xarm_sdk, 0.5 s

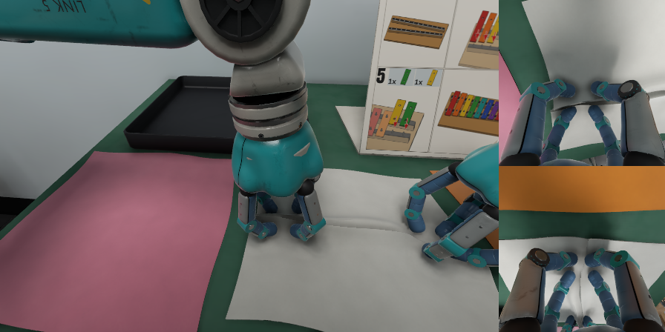R 306 -194 11, 2 17 -99, -67 74 11, 23, tips 0 -16 120, 14 0 119, 0 20 122, -21 0 123. L 321 -23 13, -1 -18 -98, 66 -74 13, 29, tips 0 24 122, 20 0 121, 0 -19 121, -21 0 122. Base. Head 4 40. Camera 161 6 226, 76 5 -64, 7 -100 0
right.set_servo_cartesian([306.2, -193.7, 11.2, 173.5, 7.2, -138.6])
right.set_gripper_position(155)
right.move_thumb(0.0, -16.1, 119.5)
right.move_index(13.9, 0.0, 119.4)
right.move_middle(0.0, 20.2, 122.1)
right.move_ring(-20.9, 0.0, 122.7)
left.set_servo_cartesian([321.4, -22.6, 13.1, 172.7, 7.3, 40.4])
left.set_gripper_position(197)
left.move_thumb(0.0, 23.6, 122.0)
left.move_index(19.7, 0.0, 120.7)
left.move_middle(0.0, -19.0, 120.9)
left.move_ring(-20.7, 0.0, 121.6)
base.move(0.0, 0.0, 0.0)
head.move(4.0, 40.0)

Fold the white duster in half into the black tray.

right.set_servo_cartesian([306.6, -199.6, 7.0, 173.4, 7.0, -138.7])
right.set_gripper_position(0)
right.move_thumb(0.0, -1.9, 112.9)
right.move_index(-7.6, 0.0, 107.0)
right.move_middle(0.0, -7.1, 106.8)
right.move_ring(7.6, 0.0, 106.3)
left.set_servo_cartesian([322.1, -18.7, 10.7, 172.8, 7.3, 40.4])
left.set_gripper_position(142)
left.move_thumb(0.0, 17.2, 122.1)
left.move_index(15.8, 0.0, 122.1)
left.move_middle(0.0, -15.2, 122.2)
left.move_ring(-15.3, 0.0, 121.9)
head.move(4.0, 40.1)
